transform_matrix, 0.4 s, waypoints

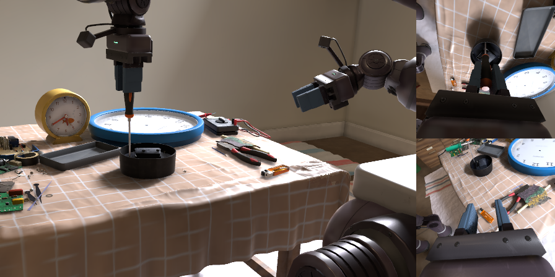R 572 -114 615, 40 81 -42, 89 -45 0, 36. L 687 252 647, -1 0 -100, 99 13 -1, 19. Camera -235 610 812, 83 -50 -27, -50 -86 4
right matrix: 0.188 0.895 0.405 0.572 0.379 -0.447 0.811 -0.114 0.906 0.001 -0.423 0.615; gripper: 0.036
left matrix: -0.131 0.991 -0.009 0.687 0.991 0.131 0.002 0.252 0.003 -0.009 -1.000 0.647; gripper: 0.019

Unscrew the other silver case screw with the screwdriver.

right matrix: 0.188 0.895 0.405 0.572 0.380 -0.446 0.810 -0.113 0.906 0.001 -0.424 0.615
left matrix: -0.860 0.510 -0.008 0.683 0.510 0.860 -0.005 0.250 0.004 -0.008 -1.000 0.640; gripper: 0.000
